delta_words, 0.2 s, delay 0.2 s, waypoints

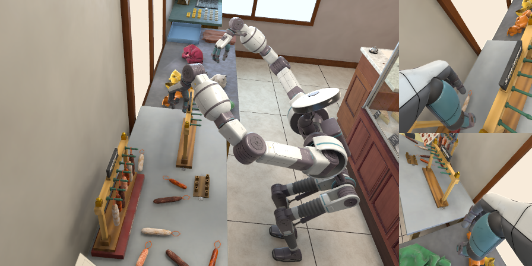R 226 988 2062, -1 100 0, -80 -1 -59, 37, tips 22 29 153, 30 87 155, 6 86 154. L -33 973 1418, 7 98 -17, 81 -16 -57, 33, tips 21 -21 153, 22 -94 155, 8 -54 93. Base. Camera 1332, 5 62 78, 100 -8 0

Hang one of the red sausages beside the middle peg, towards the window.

R right 0 ccw 1t499499500i500500500m500500500 L left 16 down 19 near 63 tipnear 2 cw 17 tipright 5 close 5t500497500i500506500m501500500 B500500500
